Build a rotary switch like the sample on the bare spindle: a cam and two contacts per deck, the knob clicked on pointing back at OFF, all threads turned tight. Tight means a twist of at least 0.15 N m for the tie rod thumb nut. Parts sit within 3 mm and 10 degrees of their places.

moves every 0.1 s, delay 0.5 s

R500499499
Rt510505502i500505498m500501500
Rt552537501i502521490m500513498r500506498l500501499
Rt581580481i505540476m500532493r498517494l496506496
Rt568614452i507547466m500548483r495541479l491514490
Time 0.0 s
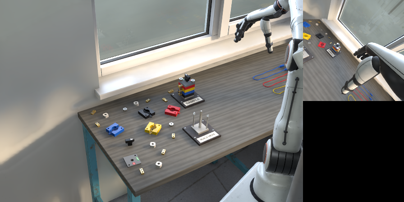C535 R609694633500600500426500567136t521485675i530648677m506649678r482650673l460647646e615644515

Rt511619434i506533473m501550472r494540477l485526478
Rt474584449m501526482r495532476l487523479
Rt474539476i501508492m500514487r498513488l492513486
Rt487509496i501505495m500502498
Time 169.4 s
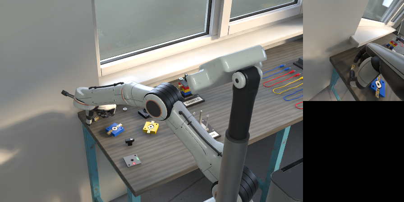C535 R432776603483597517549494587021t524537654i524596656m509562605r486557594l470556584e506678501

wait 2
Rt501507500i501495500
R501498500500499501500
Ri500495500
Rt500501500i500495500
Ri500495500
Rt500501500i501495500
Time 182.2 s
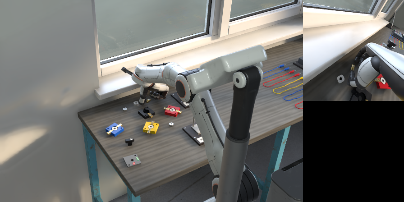C535 R492776640481597516562499578021t524537655i524597657m509562605r486557594l470555585e531673517

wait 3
Rt500508500i500495500
R500499499
Rt501506500i501495500
Rt501501500i501495500
Ri500495500
Rt500501500i500495500
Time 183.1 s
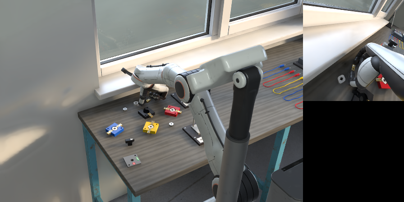C535 R492777640481597516563499578021t524537655i524597657m509562605r486557594l470555585e530674517

Rt500503500i501495500
Rt500504500i501495500
Rt500501498i500497498r500500499
Rt501505497i501495496m500500496r500500496l500501497
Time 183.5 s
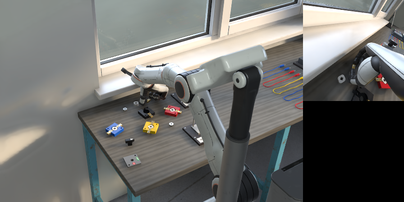C535 R492777640481597516563499578011t524544655i525590657m509562605r486557594l470555585e530674517

Rt501508496i502492495m500499495l501500496
Rt501509496r500500496l501501496
Rt500510496i501491496m500500495r500500496l501501496
Rm500500495r500500496
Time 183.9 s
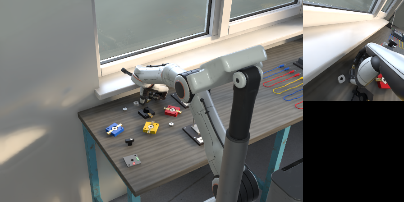C535 R492777640481597516563499578009t525544656i525587658m509562605r486557594l470555585e530674517

Rm500500496r500501496l500501497
Rt501510496m500500496r500501496l500501497
Rm500500496r500501496l500501497
Rm500500496r499501496l500501497
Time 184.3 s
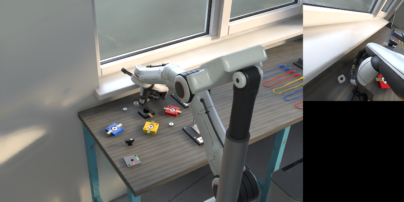C535 R492777640481597516563499578009t525544655i526586657m509561601r486557590l470556581e530674517

Rm500501497l500501497
R501496499m500502498r499502498
R500492498500498500500
R499486496499492498500m500502498r500502499
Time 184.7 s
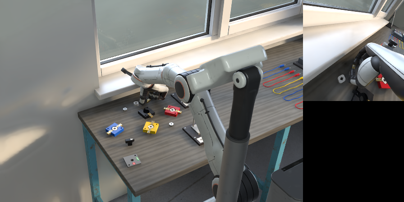C535 R492777640481597516563499578009t524544655i525586657m509561595r486558585l470558577e530674517

R498481492498483496500
R496477488498476496500
R496478485498471495500
R495484485498470494500
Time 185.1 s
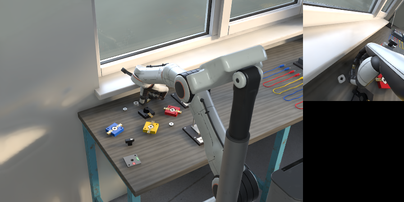C535 R492777640481597516563499578009t525544655i525586657m509562591r486559581l469559573e530674517

R494490485498470494500
R495496486499472495500
R496500486500473495500
R495501486501474496500
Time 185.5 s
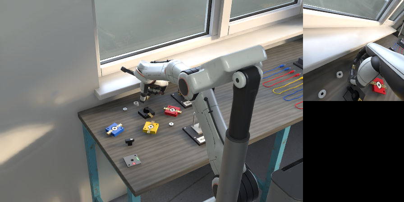C535 R491770637484598510543498590010t525544655i525586657m509564589r486560580l469559573e534668513

R495503487501475496500
R496505487501477496500
R496506487501478497500
R496505488501479498500
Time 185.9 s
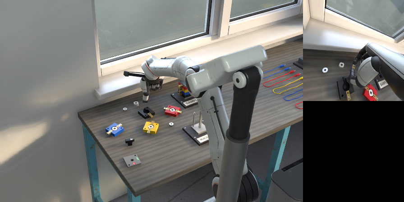C535 R489766630492600502500498600010t525544655i525586657m509564589r486560580l469559573e538663509

R497506489501482498500
R498507493501488499500
R499506496501494500500
R500504498
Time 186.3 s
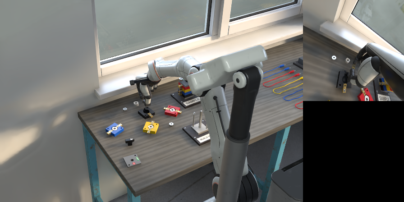C535 R487767625500600502463498593010t525544655i525586657m509564589r486560580l469559573e541661508

hold
R501500500499500501500
hold
hold
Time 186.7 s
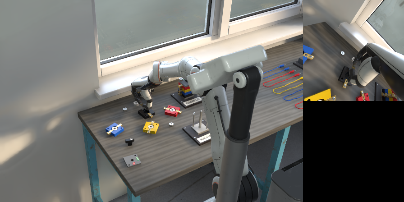C535 R486770621503600505441498581010t525544655i525586657m509564589r486560580l469559573e542661508

hold
hold
hold
hold
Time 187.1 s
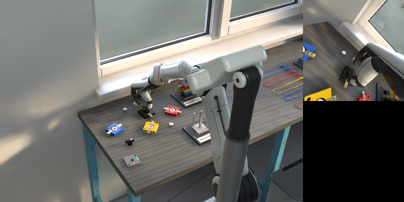C535 R485772621503600505439498579010t525544655i525586657m509564589r486560580l469559573e542661508

R500500499
R500502498501500499500
R500503498
R501502499
R501501499
R500501499
R500500499499500501500
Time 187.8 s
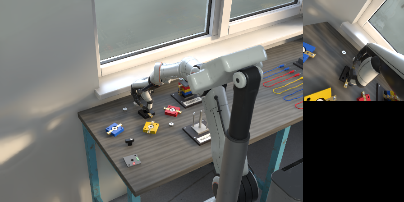C535 R485772621503600505439498579010t525544655i525586657m509564589r486560580l469559573e542661509

R500500499497500503500
R501499499495499506500
R501499500494499508500
R501499501493499509500
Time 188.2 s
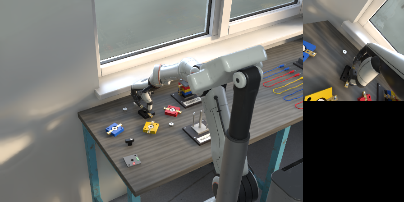C535 R485773620503600506439498579010t525544655i525586657m509564589r486560580l469559573e541662509

R502499501493498509500
R502500501493498509500
R502501501493499509500
R501502500495500507500
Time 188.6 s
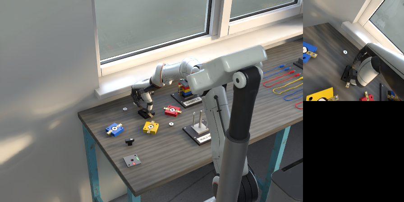C535 R485774620498600500439498579010t525544655i525586657m509564589r486560580l469559573e542662510

R502502500497501504500
R501501500498501502500
hold
hold
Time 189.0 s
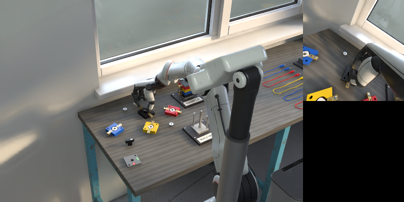C535 R485774620485598490437498578010t525544655i525586657m509564589r486560580l469559573e545666515

hold
Rt501505498i501495498
Rt500499500i500499500
Ri500501500
